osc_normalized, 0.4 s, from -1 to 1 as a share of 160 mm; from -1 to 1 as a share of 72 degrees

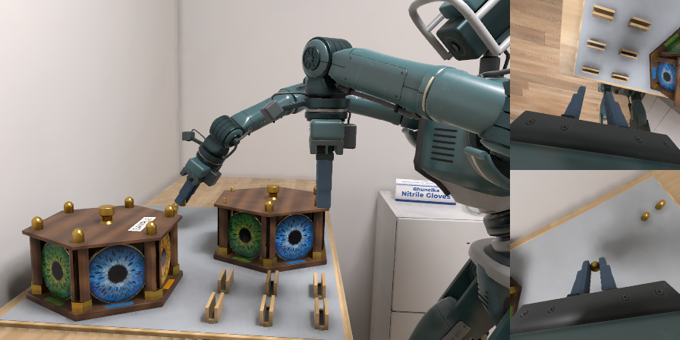R 686 -160 95, 53 -18 -83, -32 -95 0, 17. L 386 288 206, 0 0 -100, -6 -100 0, 36. Base. Camera 467 1045 373, 3 -99 -17, -100 -4 1

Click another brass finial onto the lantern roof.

[-0.301, 0.442, 0.222, 0.000, 0.000, 0.000, 1.00, 0.000, 0.000, 0.000, 0.000, 0.000, 0.000, 0.35, 0.000, 0.000, 0.000]
